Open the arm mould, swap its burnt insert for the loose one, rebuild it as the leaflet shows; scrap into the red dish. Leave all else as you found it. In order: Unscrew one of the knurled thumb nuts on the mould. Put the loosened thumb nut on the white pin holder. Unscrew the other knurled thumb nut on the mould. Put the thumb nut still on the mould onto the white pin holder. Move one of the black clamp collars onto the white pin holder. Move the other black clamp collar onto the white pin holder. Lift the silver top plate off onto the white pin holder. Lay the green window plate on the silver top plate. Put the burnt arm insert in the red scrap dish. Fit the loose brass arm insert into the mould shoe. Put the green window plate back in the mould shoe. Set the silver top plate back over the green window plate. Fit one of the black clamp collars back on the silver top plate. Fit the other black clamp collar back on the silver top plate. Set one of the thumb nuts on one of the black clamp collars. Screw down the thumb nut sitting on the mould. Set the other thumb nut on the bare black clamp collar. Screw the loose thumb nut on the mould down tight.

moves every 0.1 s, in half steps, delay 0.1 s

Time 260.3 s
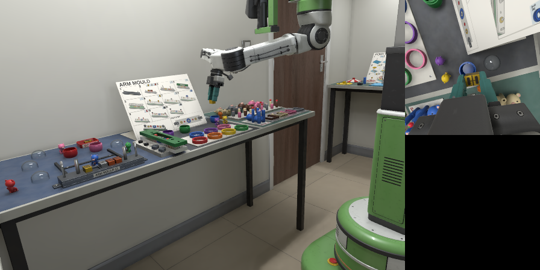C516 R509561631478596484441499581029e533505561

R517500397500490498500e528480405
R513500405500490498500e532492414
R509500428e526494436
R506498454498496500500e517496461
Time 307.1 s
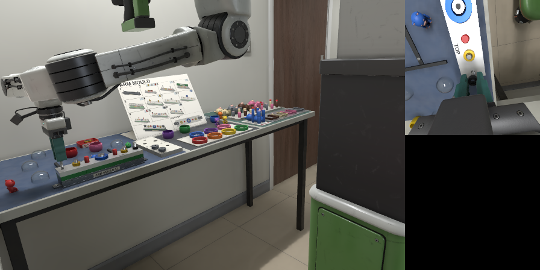C516 R386570456500600500564500423019e439505393

R502524500
R500530500
R500526500
R500520500
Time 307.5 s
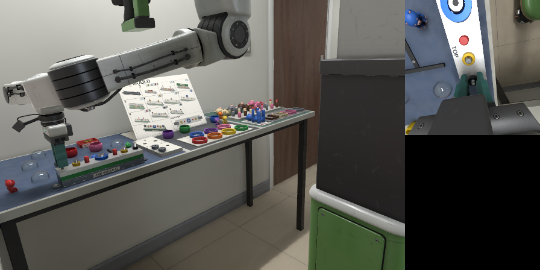C516 R386575456500600500564500423019e440508394

R500512500
hold
hold
R500502500500500500511
Re498492500
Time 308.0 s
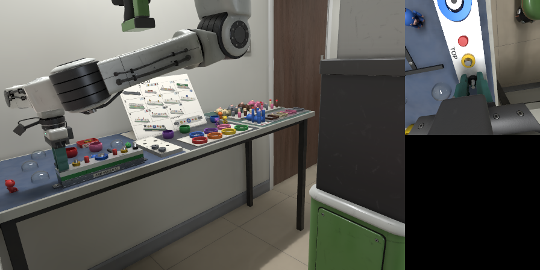C516 R386577456500600500564500423019e440509394

hold
hold
hold
hold
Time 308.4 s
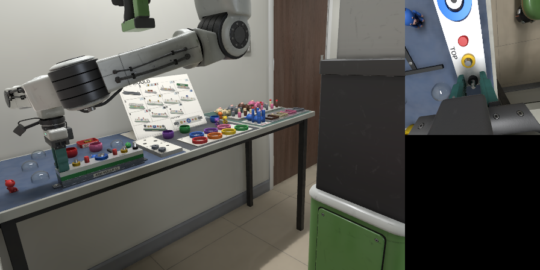C516 R386577456500600500564500423030e440508394

R500490500
R500474500
R512458510500484500513
R534448526500456500500
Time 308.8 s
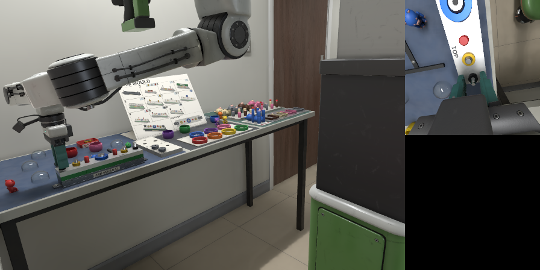C516 R388571458500600500570500429030e439506394

R555456543500430500500
R568478551500414500500e497502506
R573496556500406500500e493512515
R575500556500402498500e492522521
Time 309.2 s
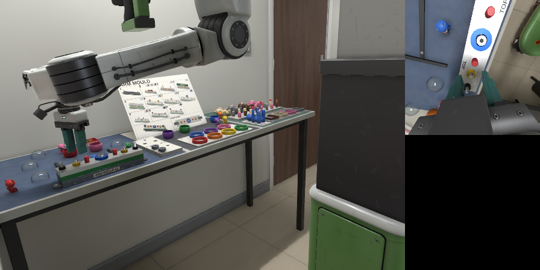C516 R400567467499600500597500475043e439506394

R575500558500402498500e492528523
R575500558500402498500e491530529
R575500556500402500500e490532533
R573500556500402500500e489534539
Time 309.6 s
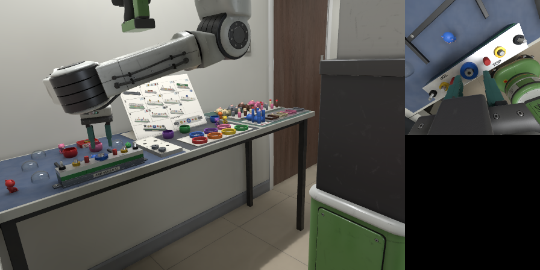C516 R415567479500600500590500544043e437512400

R573500558500402498500e490540545
R575498558500402498500e489540551
R575500556500402500500e490540555
R575500556500402500500
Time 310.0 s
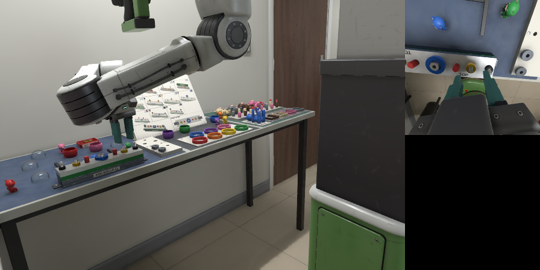C516 R433567493500600500531500595043e435520410

R575500558500402498500
R575500558500402498500
R571502556500404500500e493526570
R568510551500410500500e478484563
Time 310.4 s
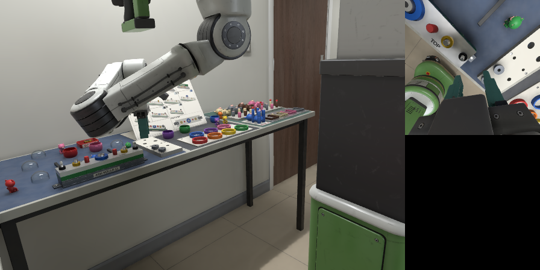C516 R448567505500600500463500593043e434529425

R556524541500426500500e475466548
R538540527500450500500e488486530
R520546514500474500500e502510511
R507542505502490498500e511522498
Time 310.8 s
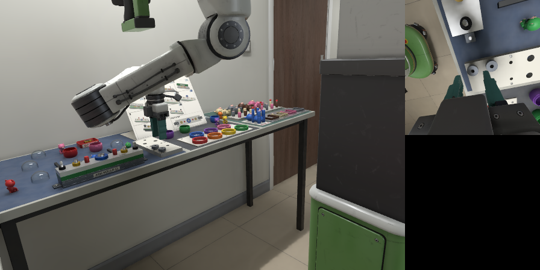C516 R455574510500600500437500577043e431526432

R502530500e509516494
R500514500
R500502500500500500500
hold
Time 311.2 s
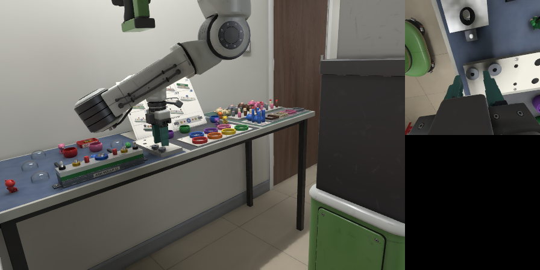C516 R455578510500600500435500576043e432529431

hold
R500514500
R500528500
R500534500
R500530500
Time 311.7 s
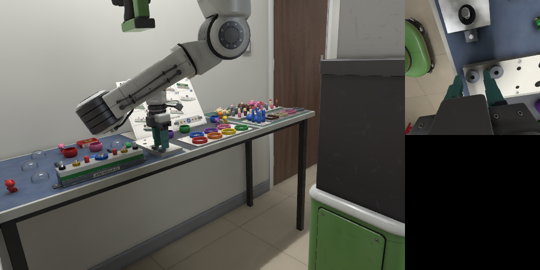C516 R455583510500600500436500576043e433531431

R500520500
hold
hold
R500498498500500500460
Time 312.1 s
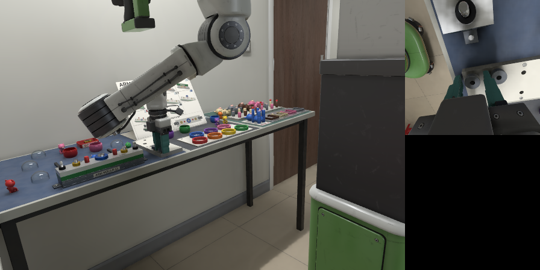C516 R455585510500600500436500576043e434532430

R500498498500500500460
R500500500500500500460
hold
R500500500500500500460
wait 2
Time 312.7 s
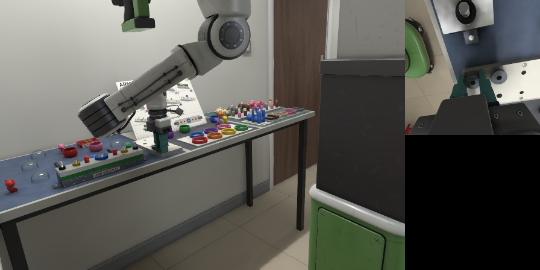C516 R455586510500600500436500576027e434532430

hold
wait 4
R500486500
R500470500
R500444500e484470511
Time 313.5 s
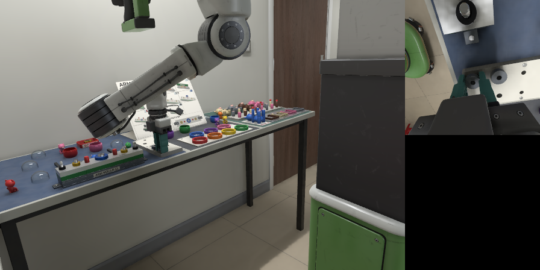C516 R455584510500600500436500576027e433531430

R498424498500498500500
R480420486500484500500e477444494
R458434472500468500500e481438470
R436460458498452500500e495460446
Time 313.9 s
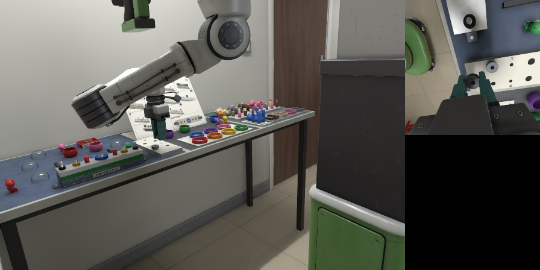C516 R451568507500600500427500569027e429520428

R425484452500442500500e512488435
R426496450500442500500e518502436
R435502456500448500500e517504448
R458510472500468500500
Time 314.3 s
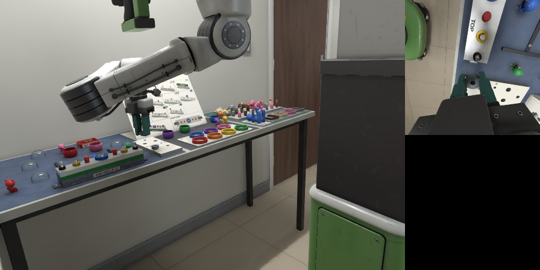C516 R437566498500600500408500538027e432519416

R482518489500486502500
R496516497
hold
hold
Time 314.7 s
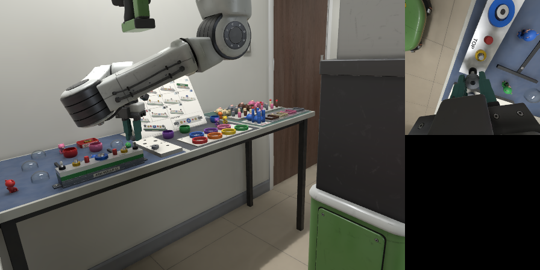C516 R433569496500600500404500528027e433521414

hold
R500502500
R500504500
R500512500
R502516500
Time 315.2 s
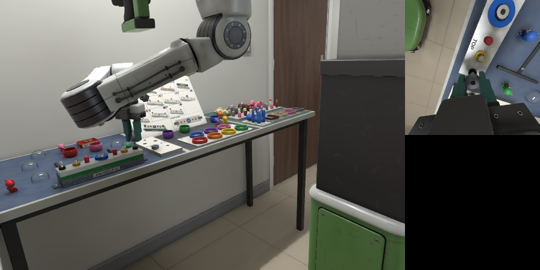C516 R433570496499600500404499528027e434522414

R502520500500500498500
R500518500
R500510500
hold
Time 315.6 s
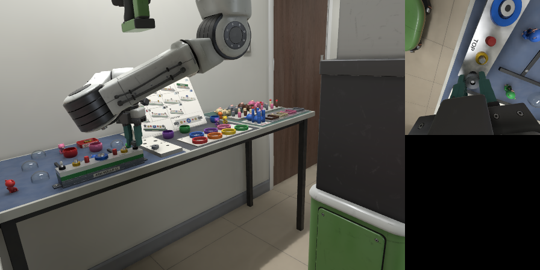C516 R434573496500600500404500528027e435524414

hold
R500502500500550500500
R500502500500600500500e486464498
R500502498500622500500
R500502498500624500500e486458499
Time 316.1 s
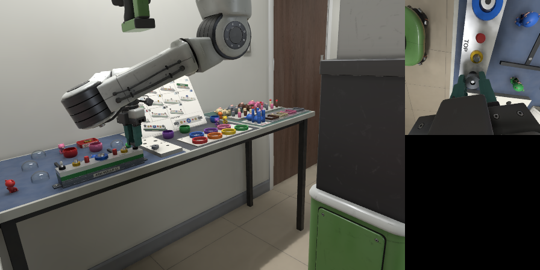C516 R434573496500600500426500567027e433518413

R500502498500626502500
R500502498500626502500e487460502
R500502498500624500500
R500502498500624500500
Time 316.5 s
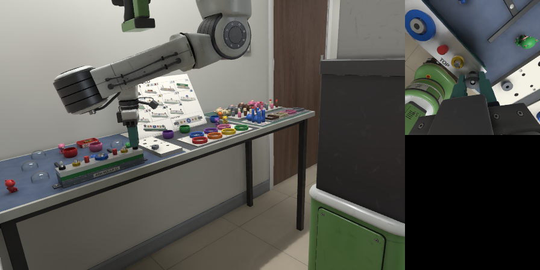C516 R433573496500600500507500600027e430510414

R500502498500626500500e491466503
R500502498500624500500
R500502498500622500500
R500502498500620500500
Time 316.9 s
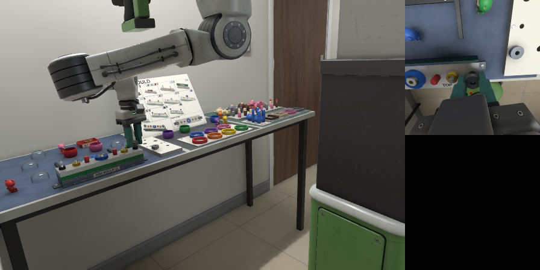C516 R434573496500600500582500557027e428504414

R500502498500620500500e500500498
R500502498500620500500
R500502498500620500500
R500502498500618500500e503508496
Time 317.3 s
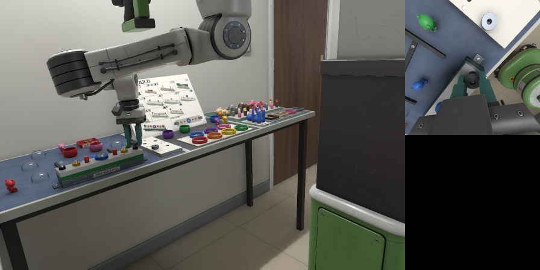C516 R434573496500600500594500465027e428503415

R500502498500620500500
R500502498500622500500
R500502498500624500500e503508496
R500502498500622500500
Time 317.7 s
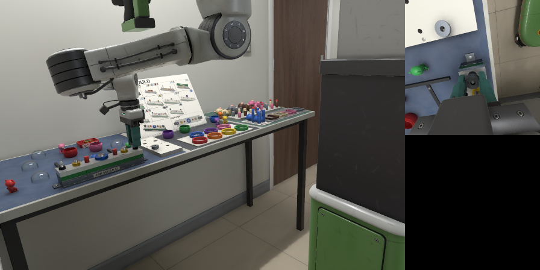C516 R434573496500600500533500406027e428503414

R500502498500620500500
R500500498500618500500e501502496
R500500498500620500500e503510496
R500500500500622500500
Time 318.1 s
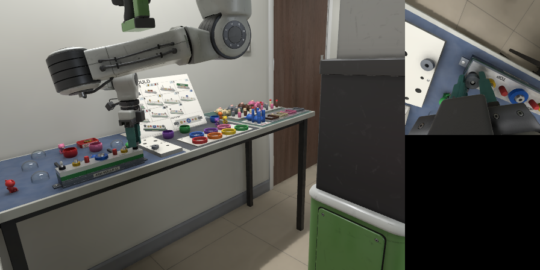C516 R434573496500600500450500413027e428504414

R500500500500598500510
R500500500500550500509
hold
hold
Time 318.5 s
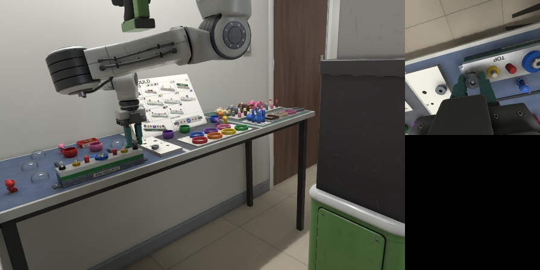C516 R433573496500600500417500444037e428502414

R500500498
hold
R500500500
hold
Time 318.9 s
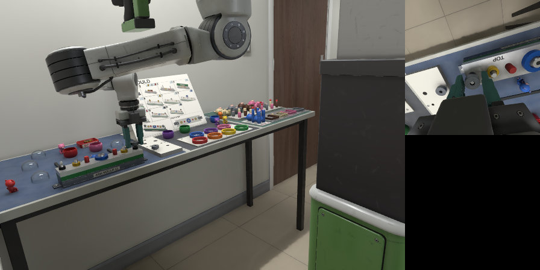C516 R433574496500600500418500443036e428502414

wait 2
R500500500500450500500
R500500500500400500500
R500498500500378500500
R500498500500378500500e507526495
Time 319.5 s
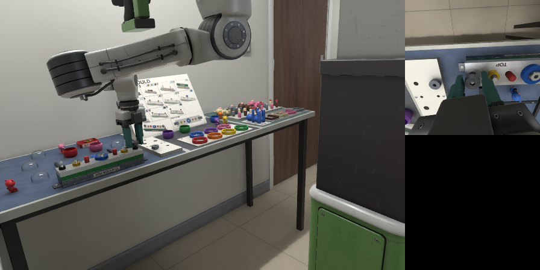C516 R433574496500600500461500408036e429507414

R500500500500376500500
R500500500500376500500
R500500498500376500500e511534498
R500498500500376500500
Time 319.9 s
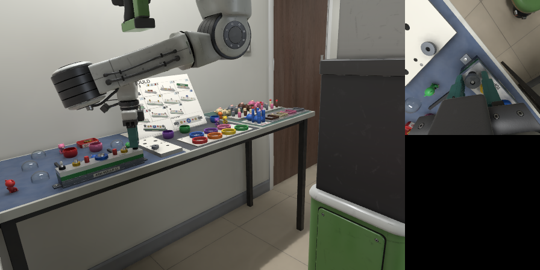C516 R433574496500600500538500407036e431513413

R502500500500376500500
R502500500500378500500e512534502
R500498500500378500500
R500498500500376500500
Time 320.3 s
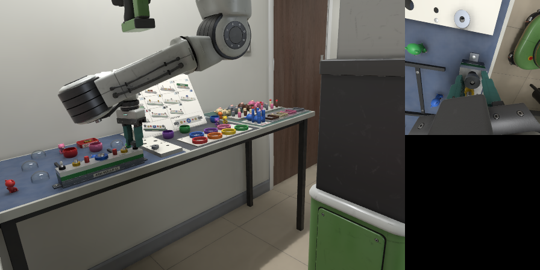C516 R433573496500600500596500472036e434521413

R500500500500376500500
R500500500500376500500e517540507
R500500500500376500500
R500500500500376500500
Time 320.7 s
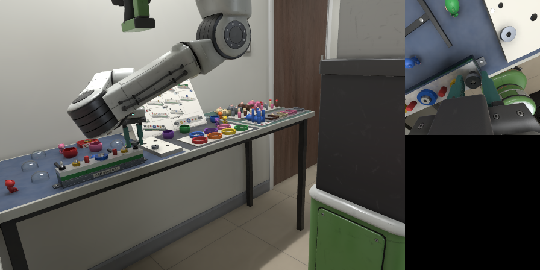C516 R433573496499600500575500567036e438530415

R502500500500376498500e522546514
R502498500500378498500
R500498500498378500500
R500500500498376500500e527548521
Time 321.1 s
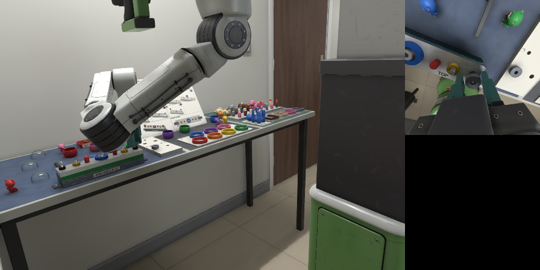C516 R433573496500600500495500600036e443541418

R500500500500376500500e520532514
R500500500500376500500e508512503
R500500500500376500500e500500500
R500500500500386500464e500500500
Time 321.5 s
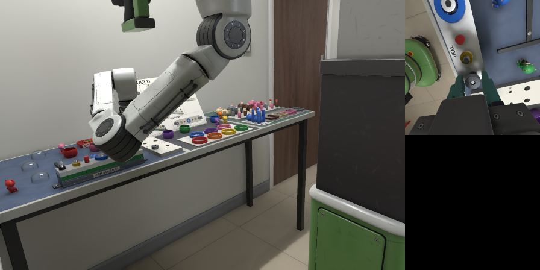C516 R433573496500600500418500558036e445545420

R500498500500428500500
R500498500500472500500
hold
R500500500
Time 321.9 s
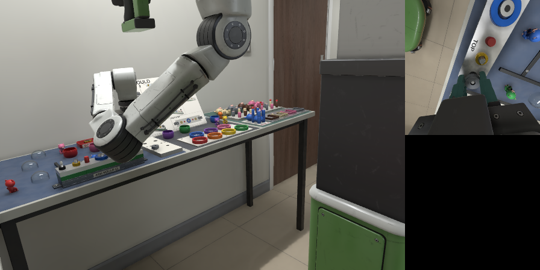C516 R433573496501600500404501528028e446545420

hold
R500500500500508500500e494490497
R500500500500550500500e484472489
R500500500500596502500
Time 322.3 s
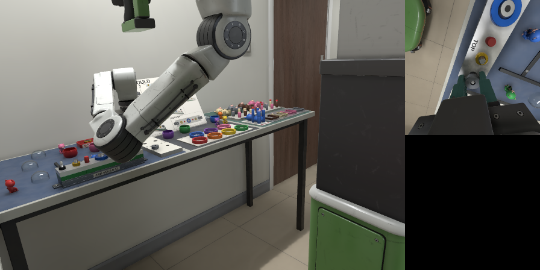C516 R433573496501600500406501534028e444543419

R500500500500618502500
R500500500500622500500e471448483
R500500500500624500500
R500500500500624500500
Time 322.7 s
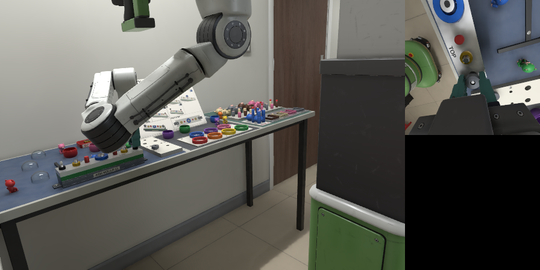C516 R433573496500600500463500593027e439533415

R500500498500624500500e477452490
R500500498500624500500
R500500498500624500500
R500500498500624502500e483452495
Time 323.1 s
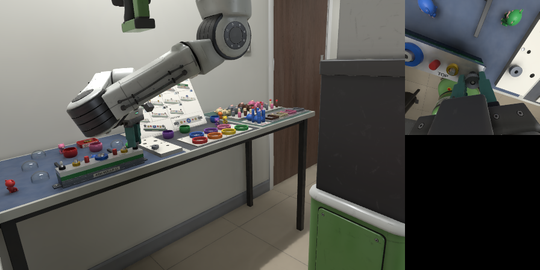C516 R433573496500600500550500587027e435524414

R500500498500624502500
R500500498500624500500
R500500498500624502500
R500500498500624502500
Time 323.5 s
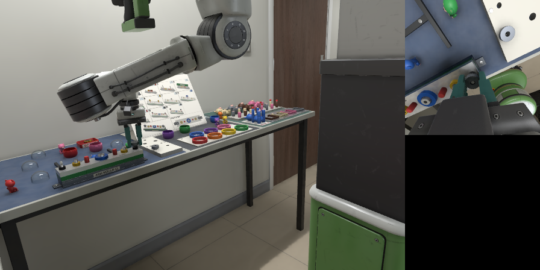C516 R434573496500600500599500515027e432515413

R500500498500624502500e487458502
R500500498500624502500
R500500498500624502500
R498500498500624502500
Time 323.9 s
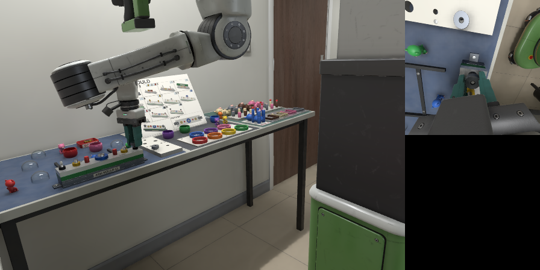C516 R434574496500600500573500432027e429508414

R498500498500624500500
R498500498500622500500e493470503
R498500498502620502500e500496498
R500500500502620500500
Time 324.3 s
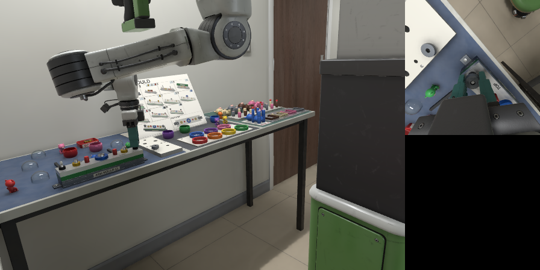C516 R434574496500600500493500400027e428503414

R500500500500618500500
R500500500500614500510e500498500
R500500500500580500509
R500500500500534500500
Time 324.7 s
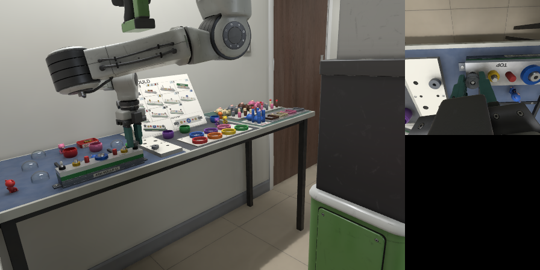C516 R434574496500600500422500437027e428503415

R500500500500508500500
R500498500
hold
hold
hold
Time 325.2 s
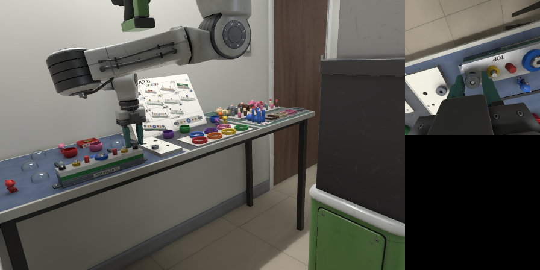C516 R433574496500600500417500444036e428503415

R500500500500450500500
R500500500500400500500
R500500500500378500500
R500500500500376500500
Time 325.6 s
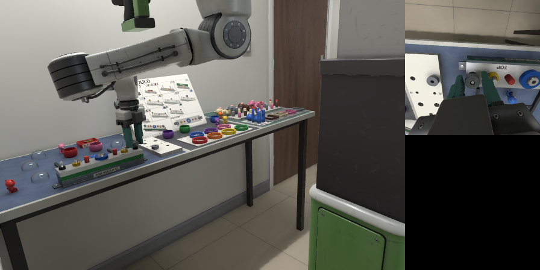C516 R433574496500600500461500408036e429507414

R500500498500376500500e509530497
R500500498500376502500
R500498500500376502500
R502498500500376500500
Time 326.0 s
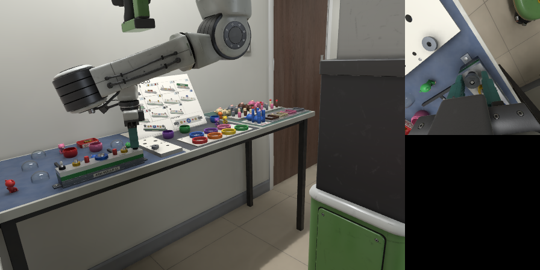C516 R433574496500600500548500412036e431515413

R500500500500376500500e512534502
R500500500500378500500
R500500500500378500500
R502500500500376500500
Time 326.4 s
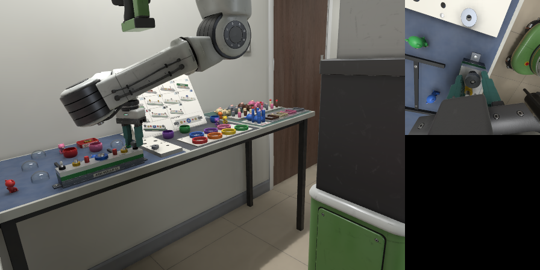C516 R433574496500600500598500482036e434523413

R500500500500376500500e517542509
R500500500500376500500
R500500500500376500500
R502498500500376500500e520544512
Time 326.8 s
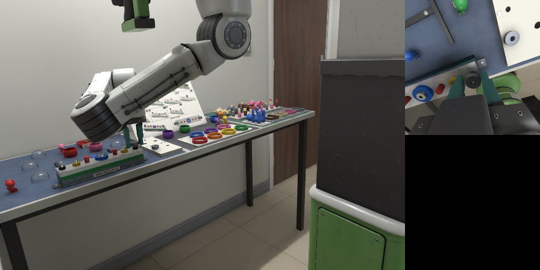C516 R433574496500600500575500567036e439533415

R500498500500376500500
R500500500500378500500
R500500500500378500500e529548519
R500500500500376500500e523536516
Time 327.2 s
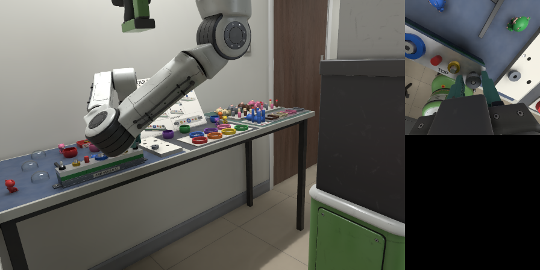C516 R433574496500600500495500600036e444543419

R500500500500376500500e513518508
R502500500500376500500e504506503
R500498500500376500500e500500500
R500500500500386500464e500500500
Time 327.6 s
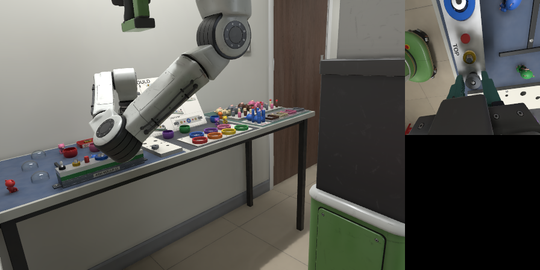C516 R433573496500600500413500549036e446545420

R500500500500426500500
hold
Re498498498
hold
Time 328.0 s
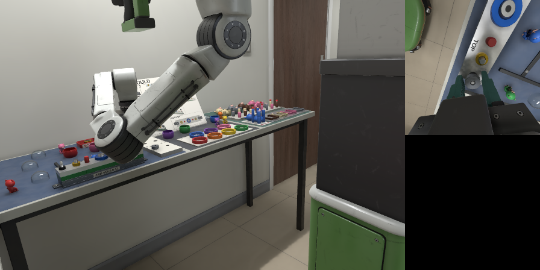C516 R433574496500600500404500528030e446545420

hold
hold
hold
R500500500500508500500
R500500500500550500500
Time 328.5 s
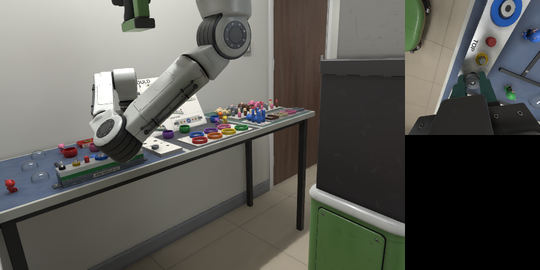C516 R433574496500600500404500529028e446545420

R500500500500594500500e475460483
R500500500500618500500
R500500500500624500500e471446482
R500500500500624500500
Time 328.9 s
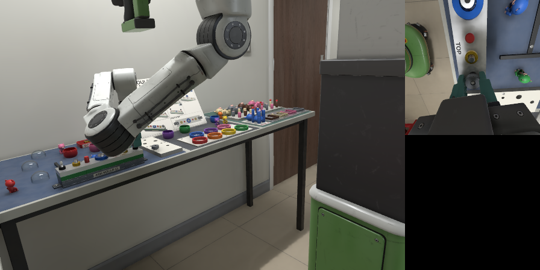C516 R433574496500600500443500582028e440536416

R500500500500624500500
R502500498500624500500e477452492
R502500498500624500500
R500500498500624500500
